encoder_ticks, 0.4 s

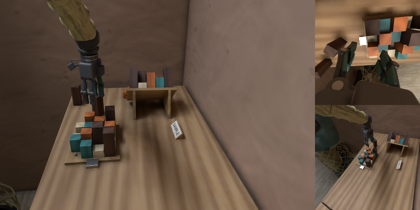R joints 134 40 36 122 -71 -56 107, 620 -209 160, 0 0 -100, -73 -68 0, 62. Torso joints 655. Base. Camera 335 -1074 591, 50 73 -47, 83 -55 3
3575,2507,2452,3437,1245,1407,3266,62,655,0,0,2048

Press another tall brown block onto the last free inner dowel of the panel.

3532,2385,2491,3373,1299,1451,3484,62,654,0,0,2048
